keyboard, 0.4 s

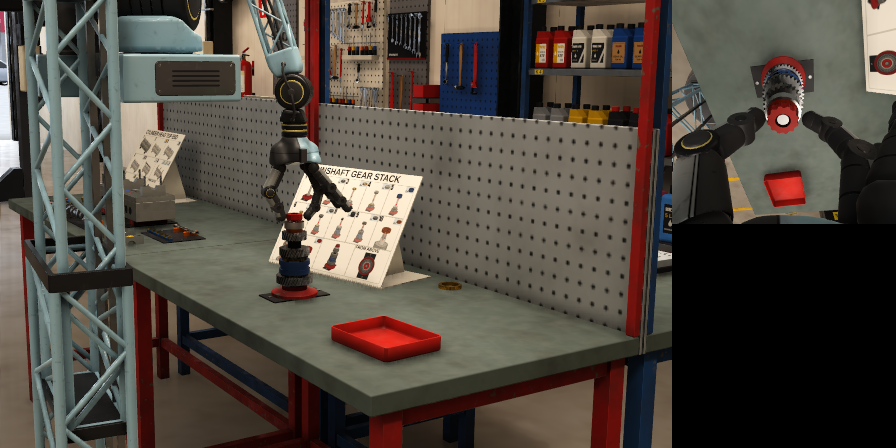R -94 342 2135, 0 100 0, 93 0 38, 43, tips 0 -34 176, 30 121 160, 0 32 178, -30 120 161. Camera 544, 0 17 99, 100 -1 0

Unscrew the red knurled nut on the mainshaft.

> s1 e37 x1 index 0 1 -1 ring 0 1 -1
